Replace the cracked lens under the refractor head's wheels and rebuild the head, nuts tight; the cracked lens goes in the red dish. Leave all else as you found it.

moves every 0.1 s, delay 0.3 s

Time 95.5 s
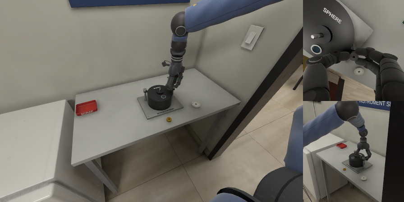C543 R530619406500600500551500586012t500479658i515513660m485515661e611486350 E487543

R499495499
R499489499e508507501
R499481499500508500500e517519503
R500476500500525500500e517521503
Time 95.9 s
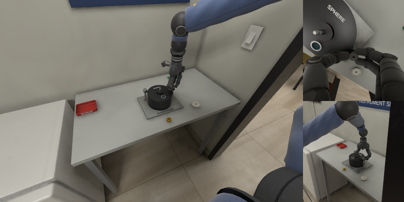C543 R530619406500600500550500587012t500479658i515513660m485515660e611485350 E487543

R499474504500539500500t500507497m500493497
R495476511500545500500i500494497
R493483518500547499500t500509496m500492496
R493493523500548499500e485503512
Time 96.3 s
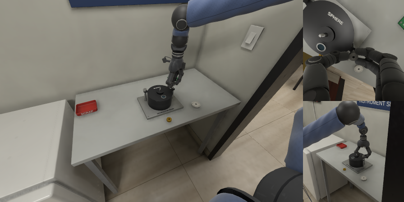C543 R530609407499600500576500565012t500479658i515512660m485515660e616491350 E487543

R492499526500548500500e483502512
R493503525501547500500t500508496e484507513
R493506524501547499500e487514515
R493507524501547499500e487518517
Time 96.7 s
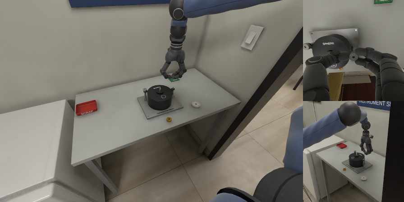C543 R527606416500600499600500507012t500479658i515512660m485515660e611492354 E487543

R494510524501548500500e488520517
R493512522501548500500e489521516
R494515520501548499500e489522516
R494517519502547499500e490523515
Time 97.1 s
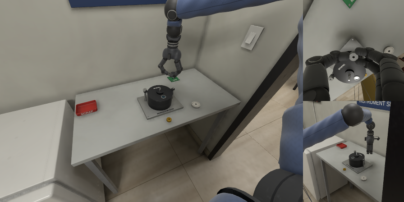C543 R525609429500600499574499432012t500479658i515512660m485515660e605498360 E487543

R495519517502547499500e492525514
R496521514501548500500e493526514
R496523511501548500500e496527512
R497525507501547500500e497529512
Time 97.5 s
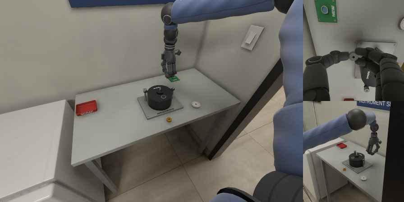C543 R523616437500600500519499402012t500479658i515512660m485514660e601507367 E487543

R498526505501547500500e499528510
R498525503501547500500e501526508
R499526500501543500500e499522507
R499528499501532500500e497513505
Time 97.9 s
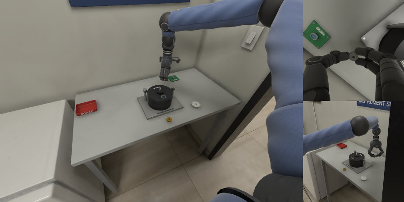C543 R522627442500600499449499414012t500479658i515512660m485514660e599518371 E487543

R499525499501520500500e496509504
R500518498501509500500e498511504
R500511498t500505498i500497499m500495498
R500504499t500501500i500499500m500499500
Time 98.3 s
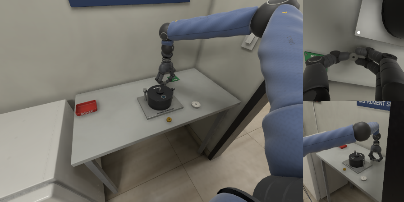C543 R521640442500600500411500455012t500479658i515512660m485515660e598524373 E487543

R499500499500500500500t500499500i500501500m500501500
Rt500497500i500503500m500503500
Rt500496499i500504499m500504499
Rt500494499i500510499m500508499
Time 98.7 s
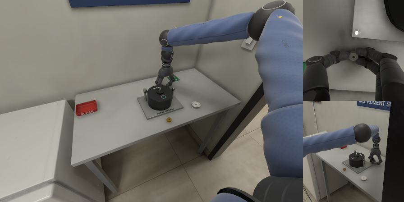C543 R521645442500600500409500459013t500478659i515513660m485515661e599526374 E487543

Ri500509500
Rt500500501
R499497499t500501500i500504501m500503500
R499487499500501500500i500503500m500502500
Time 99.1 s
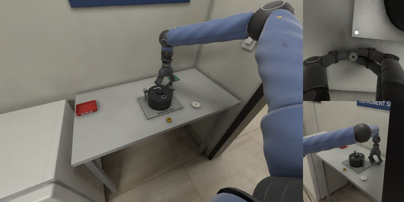C543 R521645442500600500409500459027t500472658i515521659m485522660e599526374 E487543

R498475497500505500500i500502500
R492464490500517500500e497479495
R485459481500528500500e495472493
R477460472500533499500e495479495
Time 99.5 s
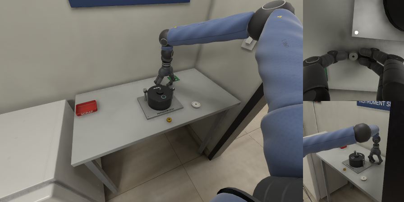C543 R521640442500600500407500462030t500473658i515525660m485525660e599524373 E487543

R472464467500535499500e493480496
R471469466500535500500e490477495
R471470466500534500500e491481496
R472471465499533500500e488478495
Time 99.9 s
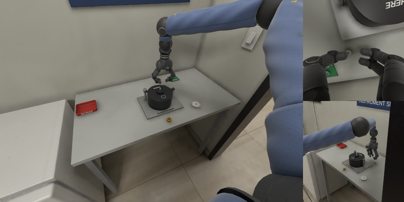C543 R514625433500600500400500502030t500473658i515525660m485525660e598512370 E487543

R471472465499533500500e487478495
R470474464500534500500e488486497
R470477463499534501500e488488498
R471490465499533501500e485486498
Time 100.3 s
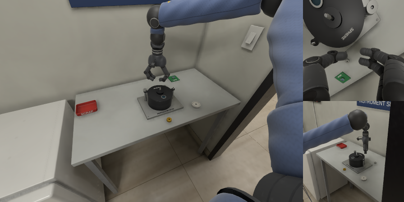C543 R502613419500600501414500551030t500473658i515525660m485525660e593502367 E487543

R473506467500533500500e482492502
R481517477500526500500e485497503
R492521490499516501500e492502503
R499516498499508501500
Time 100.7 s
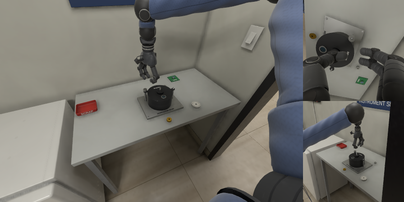C543 R489606404500600501450499586030t500473658i515525660m485525660e586495366 E487543

R501508500
hold
hold
hold
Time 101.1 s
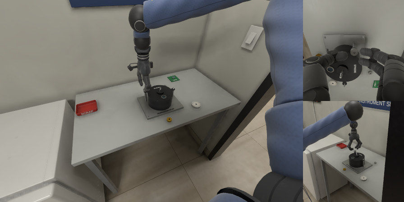C543 R486615400500600500470500595030t500473658i515525660m485525660e584496367 E487543

hold
R499505499t500501500m500499500
R499511499t500504499i500498499m500497499
R499513499t500502500i500498500m500498500
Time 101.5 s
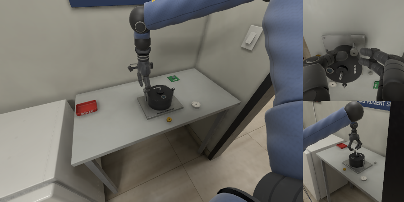C543 R486614400500600500470500595030t500473658i515525660m485525660e584496367 E487543

R499511499t500503499i500497499m500498499
R500506498t500506498i500495498m500495498
Rt500499501i500500501m500500501
Ri500501501m500501501
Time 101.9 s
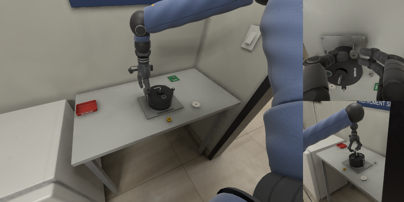C543 R486620400500600500470500595025t500476658i515524659m485523660e584500369 E487543

R499498499i500498501m500498501
Ri500496500m500495500
hold
Ri500496500m500495500
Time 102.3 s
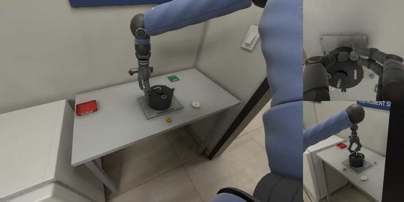C543 R486620400500600500470500595024t500475659i515522660m485522660e584500369 E487543

Ri500496500m500495500
Ri500496501m500501500
Ri500496501m500501500
Ri500495501
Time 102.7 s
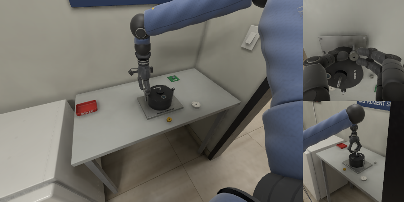C543 R486620400500600500470500595020t500475659i515518660m485518660e584500369 E487543

Rt500503499i500499499m500498499
Rt500507498i500497498m500495498
Rt500511495i500494495m500492496
Rt500512495i500491495m500490495
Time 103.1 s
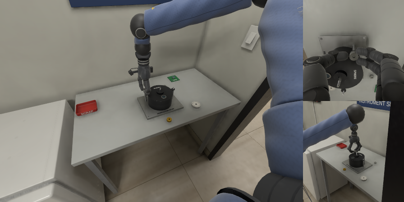C543 R486620400500600500470500595019t500475659i515514661m485518660e584500369 E487543

hold
Rt500510496i500491496m500489496
Rt500510495i500491496
hold
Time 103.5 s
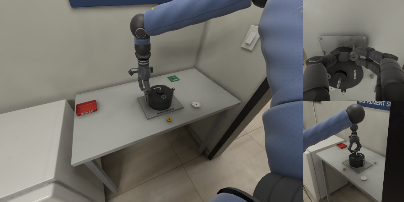C543 R486620400500600500470500595011t500480658i515513660m485516660e584500369 E487543

Rm500489495
R500498499500497500500
R500498499500480500500e497495498
R500498499500461500500
R500498499500452500500e495490496
R500498500500451500500
R499498500500452500500e495490496
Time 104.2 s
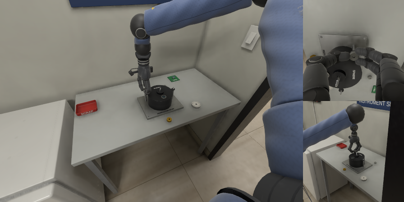C543 R486620400500600500451500587011t500480658i515513660m485516660e583498368 E487543

R499498500500452500500
R499498500500452500500e494489496
R499498501499451500500
R499498501499451500500e492488495
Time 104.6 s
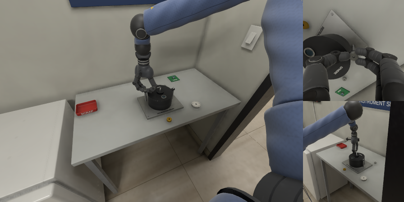C543 R486620400500600500405500531011t500480658i515512660m485515660e581492366 E487543

R499498501500451500500
R498498500500451500500
R498498500500452500500e491488495
R498498500500452500500
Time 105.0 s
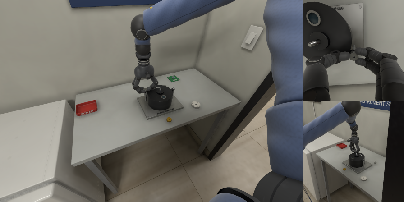C543 R486620400500600500413500450011t500480658i515513660m485515660e578487364 E487543

R497498500500451500500e489488494
R497498500500451500500
R497498500500451500500e488488494
R497498499500452500500
